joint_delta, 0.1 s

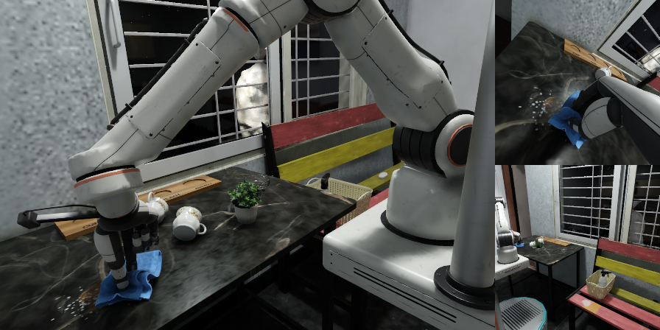R joints -66 37 95 -64 66 99, 427 499 329, 0 1 -100, 93 -37 0, 4, tips 27 55 175, 35 82 178, 9 79 176, -14 61 80, -31 59 72. Torso joints 435. Base. Camera -154 637 716, 74 -60 -29, -64 -76 -6

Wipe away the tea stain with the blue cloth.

R519501508496487496496t498526490i496484494m500489495r500500500l501500501 B500500500
